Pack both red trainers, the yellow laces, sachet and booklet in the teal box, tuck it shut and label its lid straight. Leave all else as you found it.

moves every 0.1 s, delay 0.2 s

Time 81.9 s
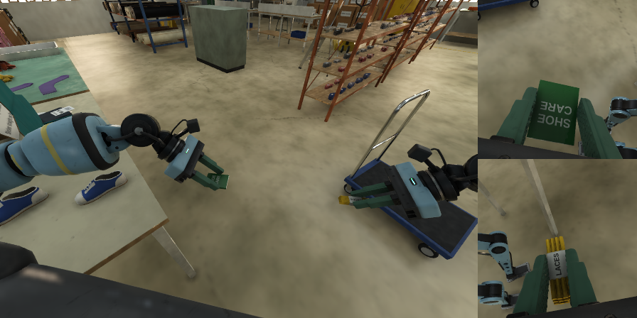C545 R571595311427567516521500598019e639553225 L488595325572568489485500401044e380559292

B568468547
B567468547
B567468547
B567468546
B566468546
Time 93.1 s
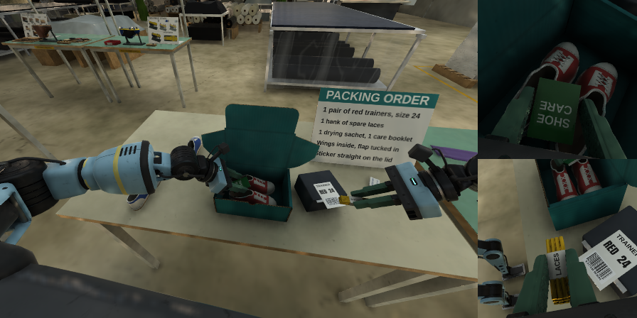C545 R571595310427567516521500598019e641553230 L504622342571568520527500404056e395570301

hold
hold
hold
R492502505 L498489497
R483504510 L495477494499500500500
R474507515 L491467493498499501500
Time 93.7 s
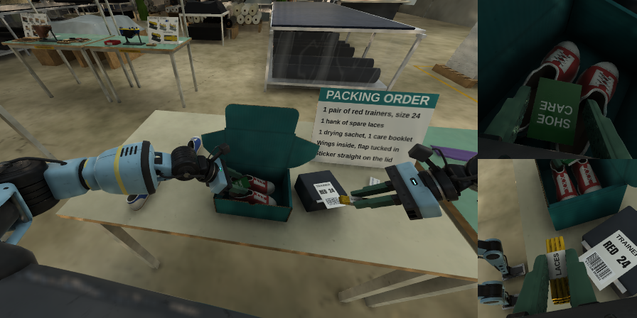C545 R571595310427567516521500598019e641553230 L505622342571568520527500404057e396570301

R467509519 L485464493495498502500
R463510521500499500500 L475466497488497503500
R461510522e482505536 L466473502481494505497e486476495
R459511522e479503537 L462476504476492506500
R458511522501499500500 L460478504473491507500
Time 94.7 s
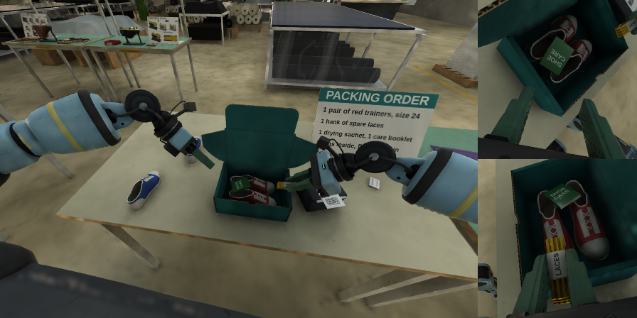C545 R533606330427567514519500598019e623560263 L477594341558581491549456425050e385553297

R482503507500500500500 L480491500474489509495
R491501504 L483491500474489509500
L485491501474489508500
R500500500 L486491502474489506500
L487490503474489505495e513498508
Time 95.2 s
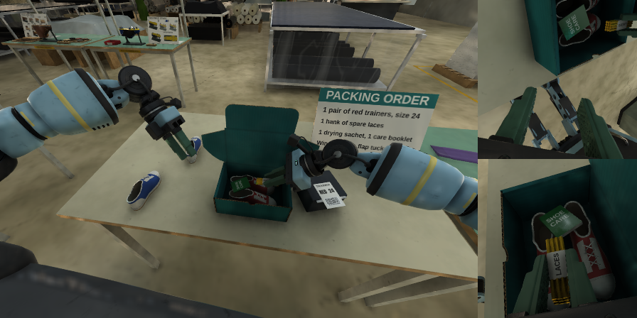C545 R520608335427567514519500598019e614562272 L465588341551577462570437466045e389550301

L489491505474488503500e513500508
L490489507474486502500
L492491509475484501500
L495492511478482501496
L497495513479481501500
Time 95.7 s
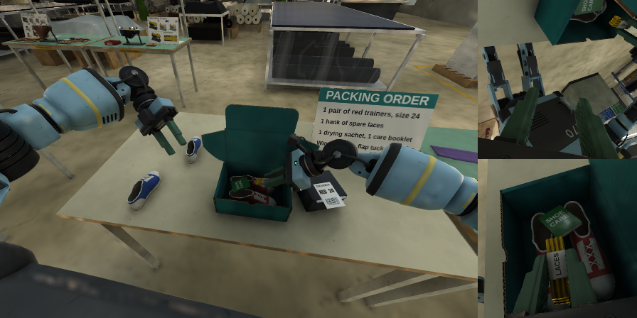C545 R520608335427567514519500598019e614563272 L458583343557557440577439516040e396550305

L498497515480479501500
L502501517482477503500
L504504518484476505500
L506508519484477506500
L508511519485477508500
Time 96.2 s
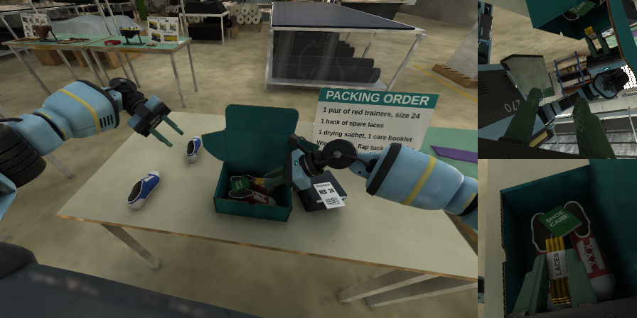C545 R520608335427567514519500598019e614562272 L457580351578536449563457565036e395554304

L511516519486477510500
L511518518487478510500
L510517515488481510500
L510515512490485509500
L508511509494489507500
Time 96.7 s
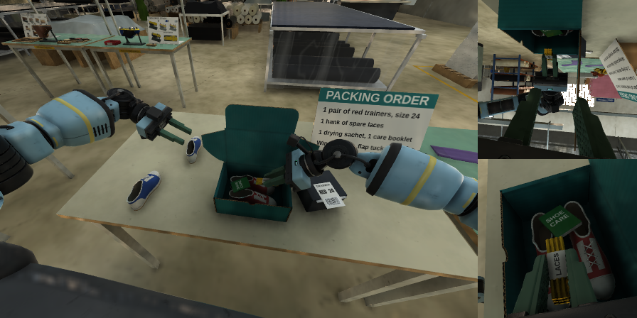C545 R520608335427567514519500598019e614563272 L461587361589539475532487594036e391555301

L505508507496493505500
L502504504498496502500
hold
hold
hold
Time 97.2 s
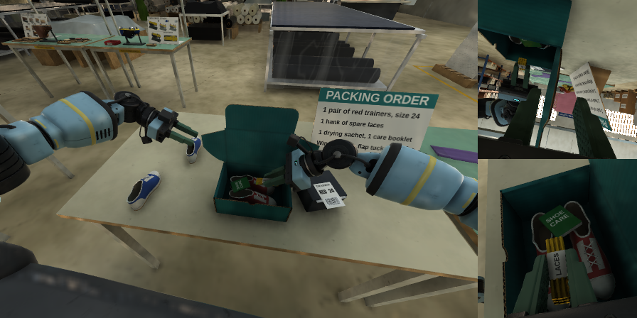C545 R520608335427567514519500598019e614563272 L465593366587547487515501599036e391554301

R501508502500499500500
R501517505
R501522506
R501522506
R501519505
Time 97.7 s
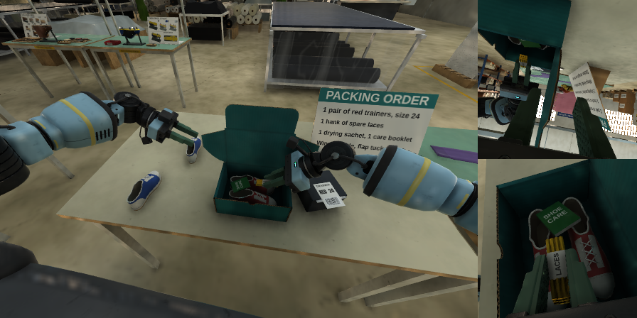C545 R520612336427567513518500598019e613565272 L465593366587547487515501599036e390554301

R500516502
R500513501
R501511500e498502501
R501507500
R500503500
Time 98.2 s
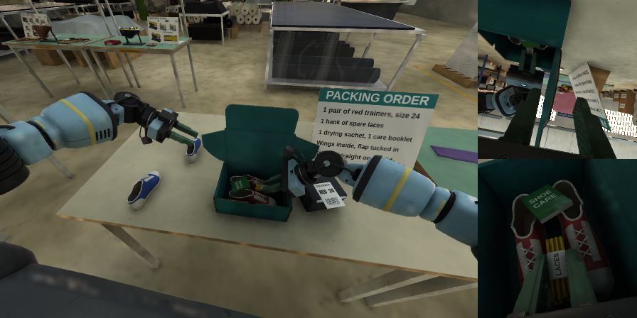C545 R520621338427567513517500598019e610570273 L465593366587547487515501599036e390554301

hold
hold
R500502500499500499513
hold
R500500500500500500500
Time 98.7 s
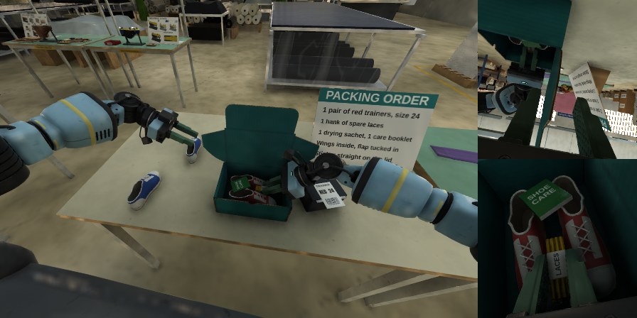C545 R521623339427566514518500598019e610570273 L465593366587547487515501599036e391554301

hold
hold
hold
R501489498
R503476495
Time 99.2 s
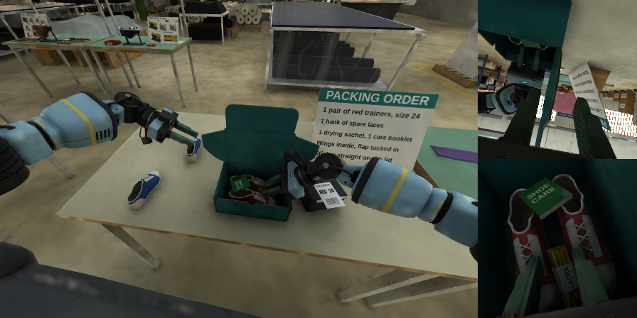C545 R521623338427567513518500598032e610570273 L465593366587547487515501599036e391554301

R507466493500502500500
R511463490499505499505
R523469491498512498500
R534478493498520498508
R543487498499526500500
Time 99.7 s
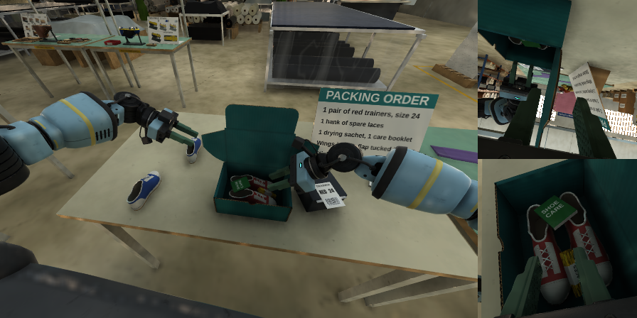C545 R525608335429568517524500597037e616563270 L465593366587547487515501599036e391554301

R548492503500529501505e527480469
R550498509501529501500
R550501513502529501505
R551505515503530501500
R552507516504530500505
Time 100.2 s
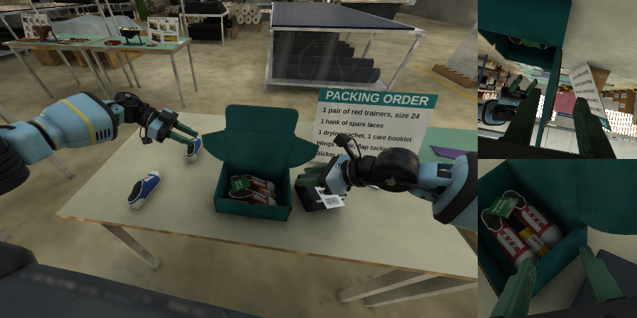C545 R550604337446568550568500573053e631552255 L465593366587547487515500599036e391554301

R553509516503530498500
R554509515503530497505e504512490
R554509514502530497500e501510495 Le500496500
R554510512501530497503e499510499
R554510510500530498500e498508502
